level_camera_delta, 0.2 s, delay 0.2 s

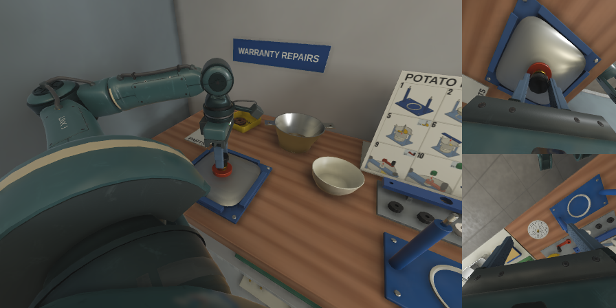R 478 134 -64, 0 100 0, -58 0 82, 110. L -25 315 391, 1 100 1, -18 1 -98, 37. Base. Head 55 38. Camera 1188, 0 61 79, 100 0 0

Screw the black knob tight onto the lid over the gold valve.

R500500500 L500501499500570501464 B500500500 E500500
